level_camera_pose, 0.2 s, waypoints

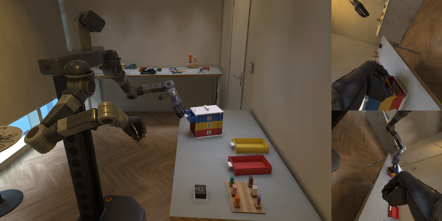R -144 478 896, 43 90 8, 8 -13 99, 0, tips 15 42 124, 21 51 126, 5 50 125, -12 51 122, -28 53 109. L 84 605 1444, 48 86 -16, 16 10 98, 28, tips 15 -25 125, 21 -69 125, 4 -68 125, -13 -69 122, -27 -71 109. Base. Camera 1570, -1 36 93, 100 4 0
R464619474543590508508487599000t500500500i500500500m500500500r500500500l500500500 L521651611548586484516510598028t500500500i500500500m500500500r500500500l500500500 B500500500

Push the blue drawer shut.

Rt501503499i499497499m500499500l500501500 L526651612548586484516509598028t500501500i500499500l499500501
